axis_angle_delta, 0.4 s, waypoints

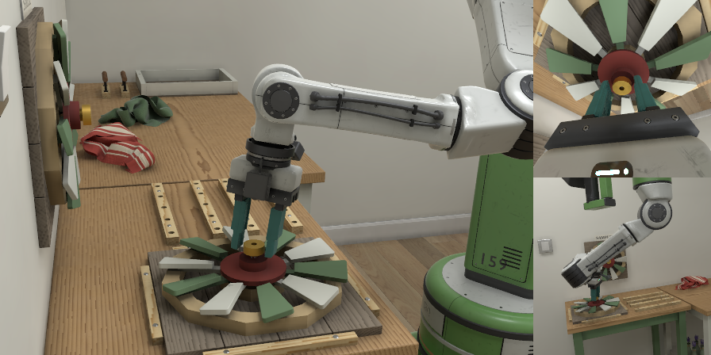R 808 -105 83, 16 -4 -99, -38 92 -10, 41. Base. Camera 1448 436 483, -73 -60 -33, -64 77 2

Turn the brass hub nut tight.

position: 0.0 0.0 0.0; rotation: -0.05 0.22 0.97 42.9
base: 0.0 0.0 0.0
